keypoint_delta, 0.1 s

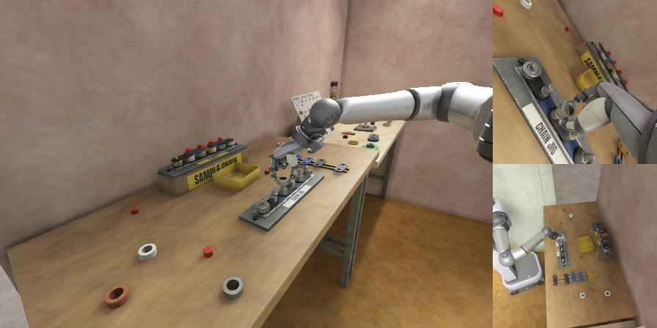R 86 273 555, 0 100 0, -91 0 41, 18, tips 13 18 105, 13 59 106, 5 38 53, -8 36 47. Base. Camera 340, -2 38 93, 100 6 0

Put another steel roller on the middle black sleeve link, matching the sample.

R500506499487501507515500494t501515497i502485496m500500500r500500501
